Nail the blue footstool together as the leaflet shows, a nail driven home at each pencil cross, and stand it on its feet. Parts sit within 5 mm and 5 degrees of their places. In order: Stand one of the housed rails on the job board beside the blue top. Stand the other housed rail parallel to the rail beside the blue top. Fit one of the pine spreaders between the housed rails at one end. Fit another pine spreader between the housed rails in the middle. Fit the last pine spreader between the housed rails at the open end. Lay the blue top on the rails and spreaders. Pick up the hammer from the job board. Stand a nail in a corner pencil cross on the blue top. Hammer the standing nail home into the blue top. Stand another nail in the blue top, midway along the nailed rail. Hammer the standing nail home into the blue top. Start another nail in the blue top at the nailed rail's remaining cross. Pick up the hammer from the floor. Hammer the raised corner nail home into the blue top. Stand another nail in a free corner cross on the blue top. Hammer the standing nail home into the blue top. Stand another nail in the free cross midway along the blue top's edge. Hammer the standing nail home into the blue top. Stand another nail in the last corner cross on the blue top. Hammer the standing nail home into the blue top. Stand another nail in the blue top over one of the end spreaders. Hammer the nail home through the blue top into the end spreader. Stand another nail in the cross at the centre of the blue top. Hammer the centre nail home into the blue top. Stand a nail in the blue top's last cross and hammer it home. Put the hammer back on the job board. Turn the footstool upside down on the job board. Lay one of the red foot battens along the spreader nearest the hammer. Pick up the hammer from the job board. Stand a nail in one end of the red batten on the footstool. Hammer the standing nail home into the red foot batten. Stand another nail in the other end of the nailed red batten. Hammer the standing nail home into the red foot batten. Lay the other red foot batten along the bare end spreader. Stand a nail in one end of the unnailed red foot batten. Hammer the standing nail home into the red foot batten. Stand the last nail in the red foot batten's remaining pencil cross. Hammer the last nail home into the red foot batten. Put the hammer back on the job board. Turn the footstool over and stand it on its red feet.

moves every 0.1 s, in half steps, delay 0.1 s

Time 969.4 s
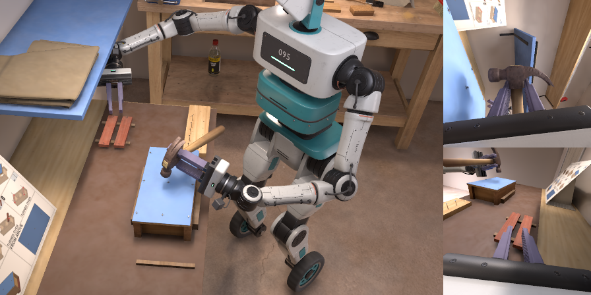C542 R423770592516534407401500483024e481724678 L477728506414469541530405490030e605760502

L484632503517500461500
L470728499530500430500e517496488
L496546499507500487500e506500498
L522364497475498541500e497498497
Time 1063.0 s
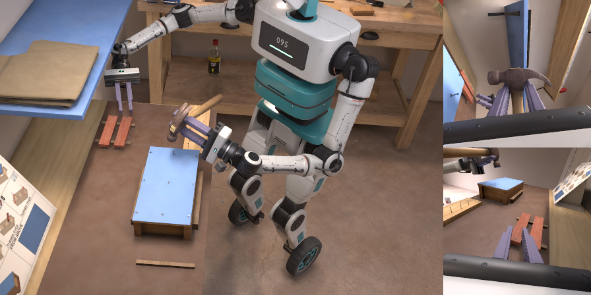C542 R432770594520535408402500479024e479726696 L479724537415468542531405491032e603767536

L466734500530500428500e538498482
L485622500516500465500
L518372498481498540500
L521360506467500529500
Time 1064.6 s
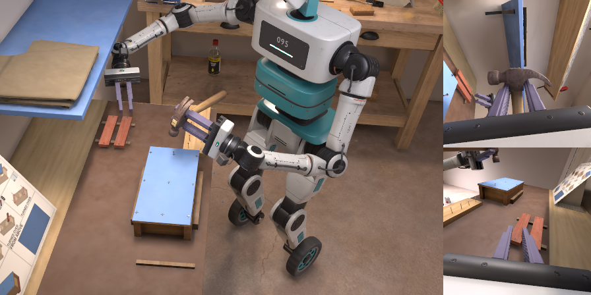C542 R432770594520535408402500479024e479725695 L479724537414471542528404491032e605766533

L470734503530500428500
L496550499507500487500e509500495
L522358503476500543500
L523330499478500551500
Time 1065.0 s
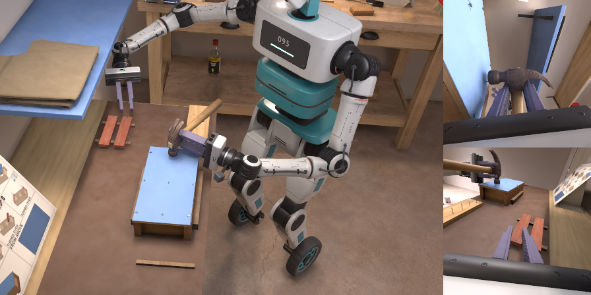C542 R432770594520535408402500479024e479726695 L477742537410483540511402484032e607766534

L511440503492500515500
L484634501519500460500
L469730501530500430500
L494548500506500486500
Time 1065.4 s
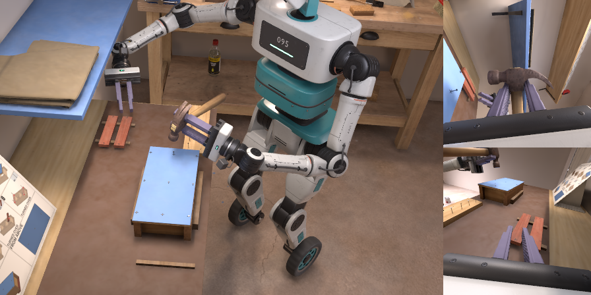C542 R432770594520535408402500479024e479725695 L477745537409487540506402482032e608766533

L523356501477500545500e482498504
L522330497480500555500
L511438503493500517500
L484632501519500460500
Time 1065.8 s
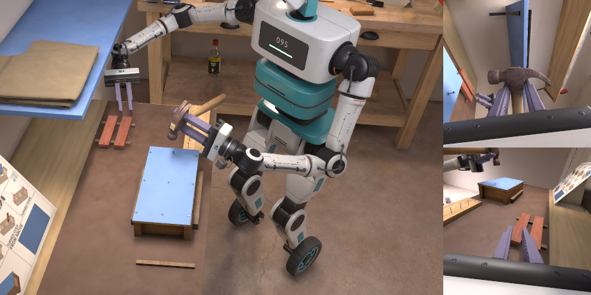C542 R432770594520535408402500479024e479726695 L479725537413472542526404491032e606766533

L468730500530500430500
L496548499507500487500
L525356500477500545500e484500503
L524330497479500553500
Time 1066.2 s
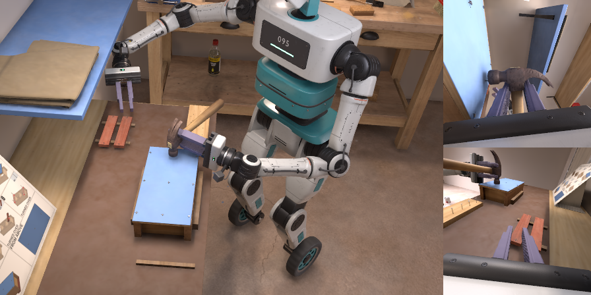C542 R432770594520535408402500479024e479726696 L477742537410484540510402483031e607767534

L511438501492500515500
L484632501516500459500
L469728501528500430500
L494548502507500487500e508500499
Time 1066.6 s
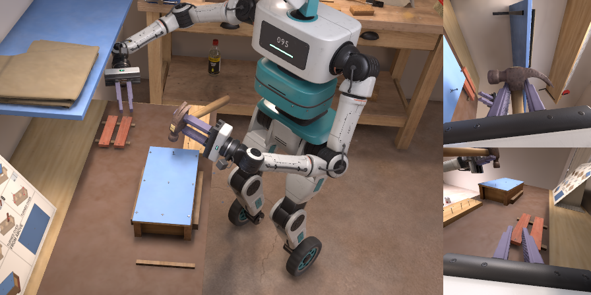C542 R432770594520535408402500479024e479726695 L477745537409488540505402482032e608766532

L523356501477498545500e485500507
L523330495479500553500e476500510
L511438501493500517500e489496497
L484632501517500461500
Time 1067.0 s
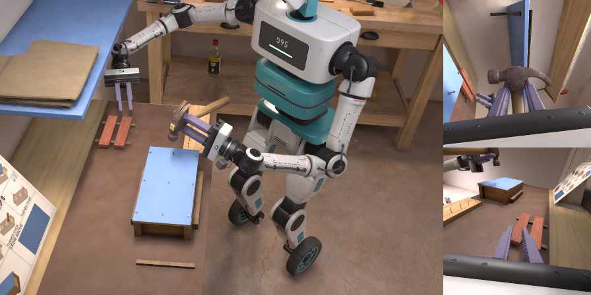C542 R432770594520535408402500479024e479726695 L479726537413473542526404490031e606766533

L469728501530500430500
L496544499507500487500
L526356502475500548500
L524330497479500553500e477500507
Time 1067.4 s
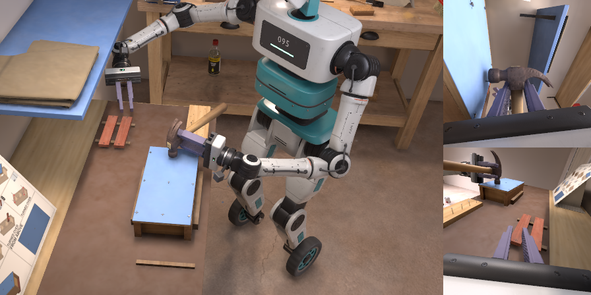C542 R432770594520535408402500479024e479726696 L477743537410484540510402483031e607767534

L511438501492500515500
L484630501517500461500
L469728501529500432500
L496546501507500487500e508500498
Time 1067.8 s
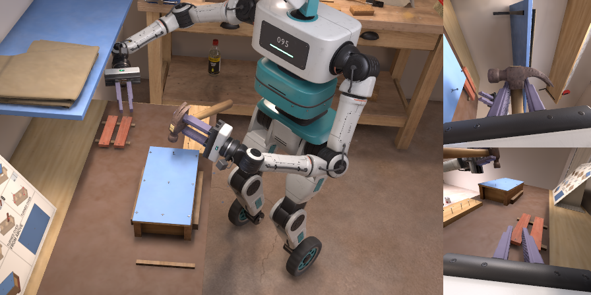C542 R432770594520535408402500479024e479725695 L477746537409487540505402481032e608766532

L523356501477498545500e485500507
L522330497479498553500e474502510
L509436503493500517500e489496497
L484632501517500461500e521500493
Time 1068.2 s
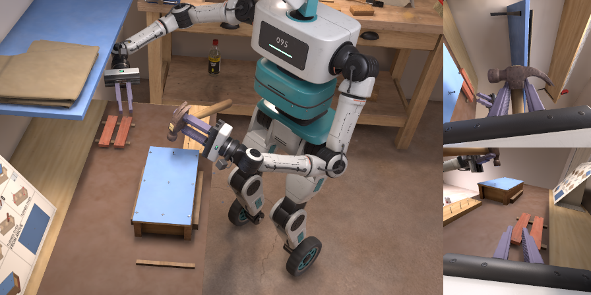C542 R432770594520535408402500479024e479726695 L479726537413473541525404490030e606766532

L469728501530500430500e525496486
L496546499507500487500e506502500
L524356503475500548500e482502510
L522328497480500555500e473502513
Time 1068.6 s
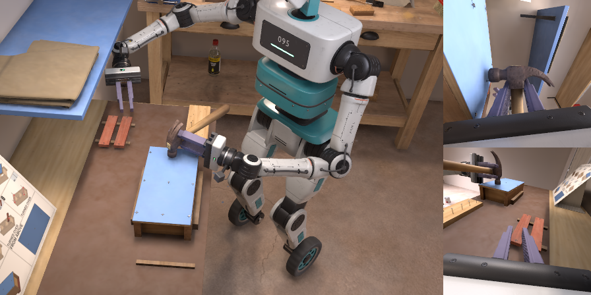C542 R432770594520535408402500479024e479726695 L477743537410484540510402483030e608766533

L511436501493500517500
L484632501516500459500
L469730501530500430500
L496546499507500487500
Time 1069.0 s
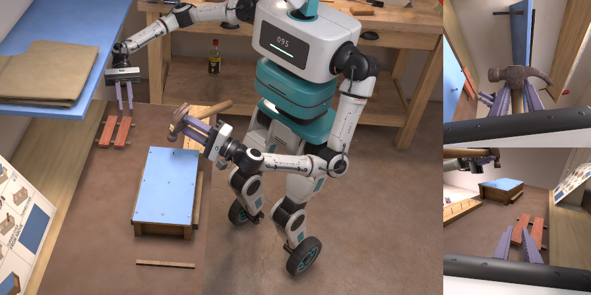C542 R432770594520535408402500479024e479725695 L476746537409488540505402482031e608766532

L522364503473500540500e489498497
L514376506469502520500e503474451
L507496515471500469500e525442402
L504548507485498467500e528458435
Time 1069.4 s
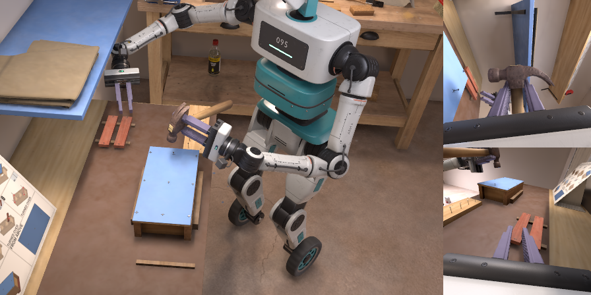C542 R432770594520535408402500479024e479726695 L478732538410489542510401495030e611760522

L500518500496498489500
L498498501499500498500
L502494499
L506492498492500502500
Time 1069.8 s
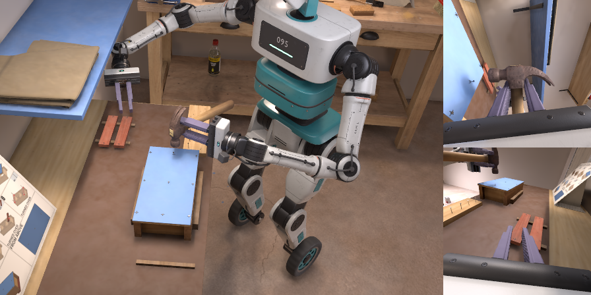C542 R432770594520535408402500479024e479725695 L478737539409500542500400499030e612758519

L521470500456500520500
L537446499416500539500
L537446499399500547500
L529458499397500547500
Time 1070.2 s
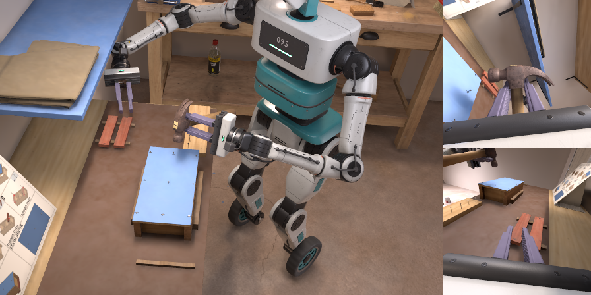C542 R432770594520535408402500479024e479725695 L484730538409500541519411541030e616756516

L521468500396500548500
L519472500403498545500
L512482498441498527500
L504494499480500509511
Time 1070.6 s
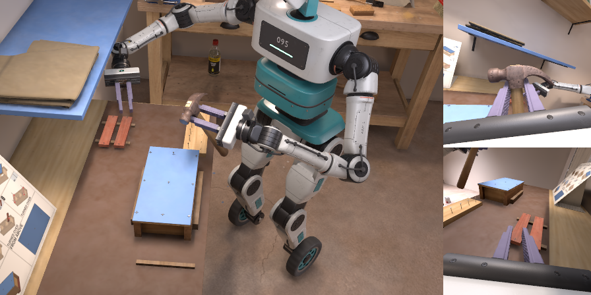C542 R432770594520535408402500479024e479726695 L488723538409500541539470587030e618755515

hold
hold
hold
hold
